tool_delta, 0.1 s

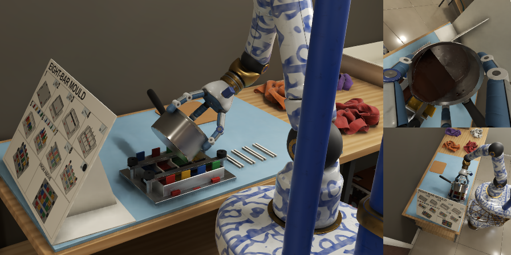R 7 548 1208, -69 56 -46, -71 -37 60, 127, tips 0 -72 147, 64 32 149, -62 31 148. Base. Camera 701, 2 41 91, 100 -4 0

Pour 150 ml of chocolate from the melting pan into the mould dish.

R498506498499502500485t499536502i479474502m528473500 B500500500
